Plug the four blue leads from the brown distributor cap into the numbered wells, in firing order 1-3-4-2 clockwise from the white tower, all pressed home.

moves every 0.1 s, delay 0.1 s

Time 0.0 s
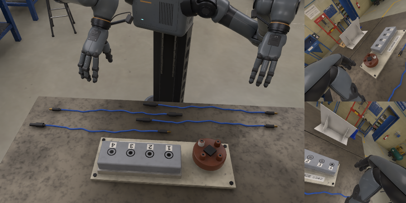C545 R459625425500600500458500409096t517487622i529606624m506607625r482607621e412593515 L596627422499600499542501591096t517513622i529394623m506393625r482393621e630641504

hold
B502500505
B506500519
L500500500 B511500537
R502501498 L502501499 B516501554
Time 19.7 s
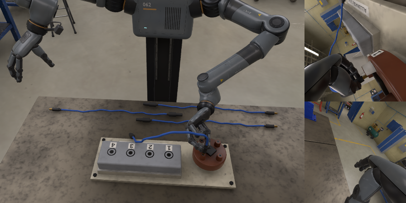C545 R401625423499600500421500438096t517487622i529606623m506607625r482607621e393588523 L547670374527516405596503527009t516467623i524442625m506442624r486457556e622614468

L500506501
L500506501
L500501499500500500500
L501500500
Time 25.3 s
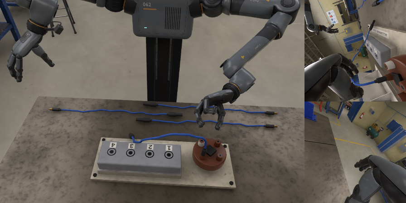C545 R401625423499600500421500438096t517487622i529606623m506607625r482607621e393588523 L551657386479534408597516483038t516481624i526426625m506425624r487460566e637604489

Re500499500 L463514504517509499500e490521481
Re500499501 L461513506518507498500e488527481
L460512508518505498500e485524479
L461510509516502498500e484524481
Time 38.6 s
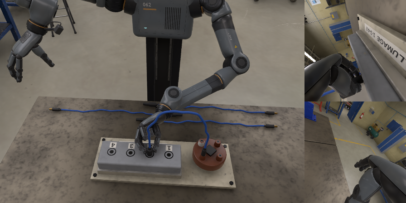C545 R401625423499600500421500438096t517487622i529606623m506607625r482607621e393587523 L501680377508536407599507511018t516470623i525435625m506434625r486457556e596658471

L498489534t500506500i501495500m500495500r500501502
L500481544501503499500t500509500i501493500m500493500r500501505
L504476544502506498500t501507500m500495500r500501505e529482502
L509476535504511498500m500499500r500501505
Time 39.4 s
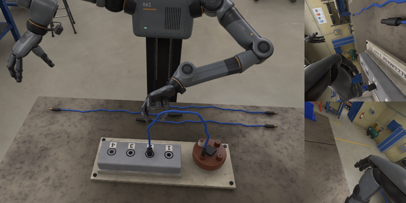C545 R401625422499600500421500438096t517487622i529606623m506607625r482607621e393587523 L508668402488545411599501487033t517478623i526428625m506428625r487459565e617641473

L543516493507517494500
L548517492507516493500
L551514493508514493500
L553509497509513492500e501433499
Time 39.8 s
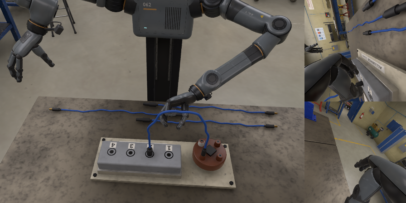C545 R401625423499600500421499438096t517487622i529606623m506607625r482607621e393587523 L525674400472554421593493463033t517478623i526428625m506429625r487460567e628618475

L554503502510513492500e496443501
L553503506512513491500e496458503
L552503506512512490500e496471503
L552503506511512489500e498483503
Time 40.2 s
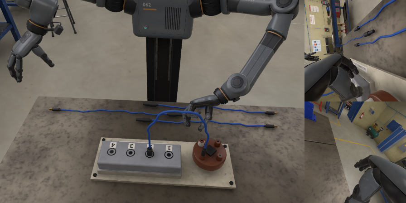C545 R401625423499600500421500438096t517487622i529606623m506607625r482607621e393588523 L546676402465568435583489445033t517478623i526428625m506429625r487460567e628595476

L551503507510513489500e501495503
L550504507510513489500e501501501
L550505507510512489500e499501498
L550505507509513488500e499504497
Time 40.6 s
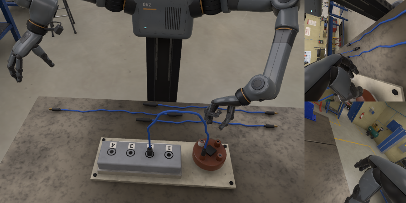C545 R401625423499600500421500438096t517487622i529606623m506607625r482607621e393587523 L568678406466581452569486429033t517478623i526428625m506429625r487460567e628591478

L549505507508513488500e498503496
L547504507508512488500
L544502508508513488500
L541500508509513488500e495504492
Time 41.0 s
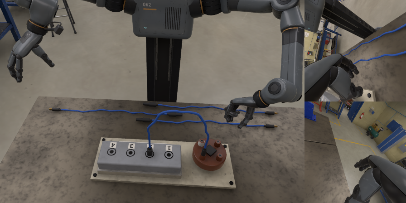C545 R401625423499600500421500438096t517487622i529606623m506607625r482607621e393587523 L588681409473590467552484416033t517478623i526428625m506429625r487460567e628592477

L537499508510513489500
L533498507510513490500
L530497506509513490500
L528497506509513489500
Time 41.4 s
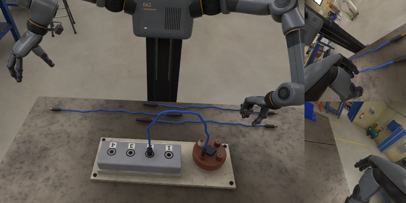C545 R401625423499600500421499438096t517487622i529606623m506607625r482607621e393588523 L603680413482597483532490406033t517478623i526428625m506429625r487460567e625593473

L526498506509514489500e491504489
L525498505508514489500e492505490
L526498505507514489500
L529500504507514489500
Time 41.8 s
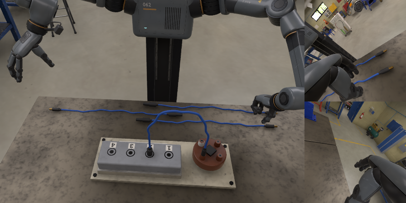C545 R401625423499600500421500438096t517487622i529606623m506607625r482607621e393587523 L615680416495600497512498401033t517478623i526428625m506429625r487460567e622594469

L533504504506513490500
L531515503505511492500
L526524502503508494500
L516528501
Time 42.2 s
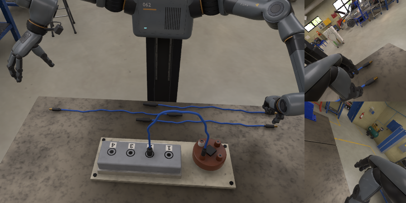C545 R401625423499600500421499438096t517487622i529606623m506607625r482607621e393588523 L628684418508600505494505400033t517478623i526428625m506429625r487460567e619597466

L506525501500501498500
L501515500
hold
hold
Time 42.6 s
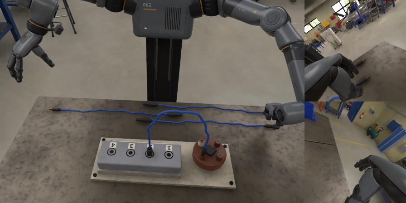C545 R401625422499600500421500438096t517487622i529606623m506607625r482607621e393588523 L631693418510599505492506400033t517478623i526428625m506429625r487460567e617603464

L500500501
L500501501
L501505506
L503510510500501499500
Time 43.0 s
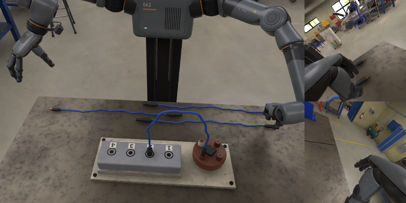C545 R401625423499600500421500438096t517487622i529606623m506607625r482607621e393588523 L631693418510599505492506400033t517478623i526428625m506429625r487460567e617603464

L503513510500501498500e506506505
L501514507500501498500e503508502
L501513504
L500512501
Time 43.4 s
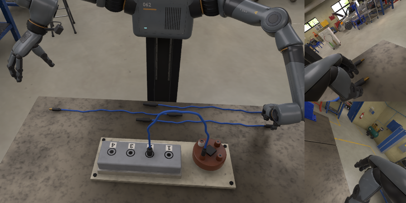C545 R401625423499600500421499438096t517487622i529606623m506607625r482607621e393588523 L632699422513599505491506401033t517478623i526428625m506429625r487460567e619605465

L500509500
L500507500
L500504500
hold
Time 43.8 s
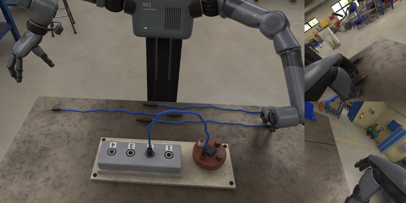C545 R401625423499600500421500438096t517487622i529606623m506607625r482607621e393588523 L632702422513599505491506401033t517478623i526428625m506429625r487460567e618607464

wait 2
Lt500497501i499507500m500505500
L500502500
Lt500496501i499507500m500505500
L500503501t500495500i499507500m500505500
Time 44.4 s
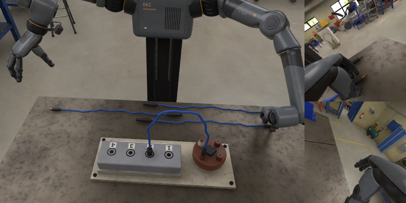C545 R401625423499600500421500438096t517487622i529606623m506607625r482607621e393587523 L632702422513599504491505401028t517477624i525433625m506432625r487460567e618607464

Lt500494500i499507500m500505500
Lt500493500i499507500m500505500
Lt499493499i499508499m500506499
Lt499492499i500502499m500506500
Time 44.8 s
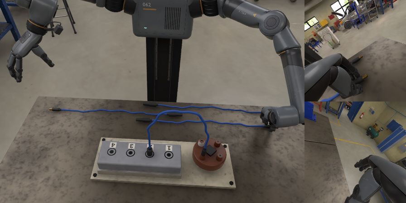C545 R401625423499600500421500438096t517487622i529606623m506607625r482607621e393587523 L632702422513599504491505401018t517473624i525440626m506438625r487460567e618607464

Lt500495499m500505500
Lt500497499i500503499m500499500
Lt502483495i499511497m500506497r500500498
Lt503469488i498518494m500512493r500500497
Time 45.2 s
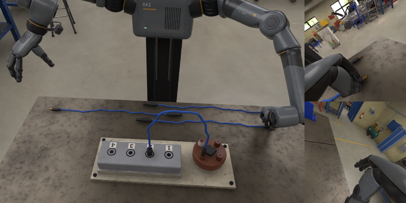C545 R401625423499600500421500438096t517487622i529606623m506607625r482607621e393588523 L632702422513599504491505401013t517471624i525441625m506441625r487460567e618607464

Lt505460481i498522490m500518490
Lt505462481i498522490r500500497
Lt506462481i498523489m500518490r500500497
hold
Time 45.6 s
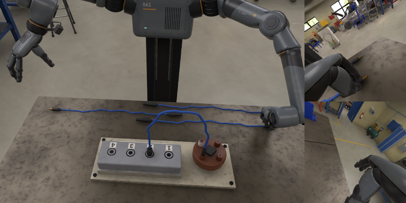C545 R401625423499600500421500438096t517487622i529606623m506607625r482607621e393588523 L632703422513599504491505401009t516468623i524443625m506442624r487460564e618607464

Lr500500497
hold
L501501501
L500491501r500499497
L500479501501500501500
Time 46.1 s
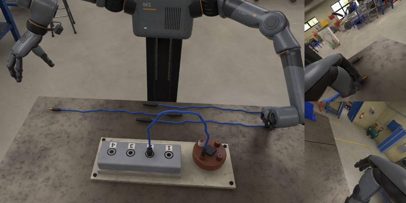C545 R401625423499600500421500438096t517487622i529606623m506607625r482607621e393588523 L632702422513599504491506401009t516468623i524443625m506442624r487460560e618607464

L499468499500498503500
L498463499500496505500
L495463497499493509500r500499499
L492467495497490513500
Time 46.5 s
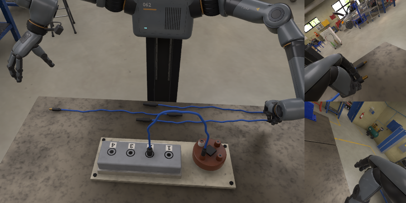C545 R401625423499600500421500438096t517487622i529606623m506607625r482607621e393588523 L631690422509599505493505400009t516468623i524443625m506442624r487459557e622601468

L488473492494488514500
L486479490493488513500
L483484488492489513500
L481487487491489513500
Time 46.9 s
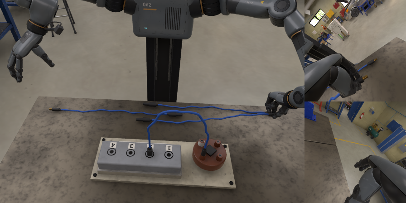C545 R401625423499600500421500438096t517487622i529606623m506607625r482607621e393588523 L626678418490599497509498400009t516468623i524443625m506442624r486458556e626597473

L480491485491489513500
L481494484491489514500
L480496483492489514500
L480496483493489514500e502503502
